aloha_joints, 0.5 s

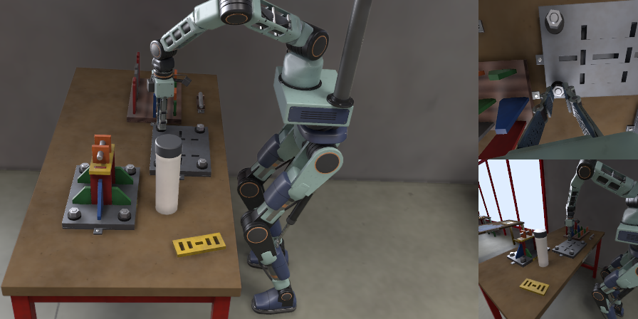R joints -39 59 -51 109 65 47 118, 497 -4 799, 0 -1 -100, -22 98 -1, 24. Torso joints 363. Base. Camera 457 1716 1839, -12 -82 -56, -99 8 10
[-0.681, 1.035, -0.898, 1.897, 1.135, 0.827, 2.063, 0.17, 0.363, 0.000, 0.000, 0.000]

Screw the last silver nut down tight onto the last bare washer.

[-0.684, 1.036, -0.901, 1.895, 1.137, 0.841, 2.102, 0.27, 0.363, 0.000, 0.000, 0.000]
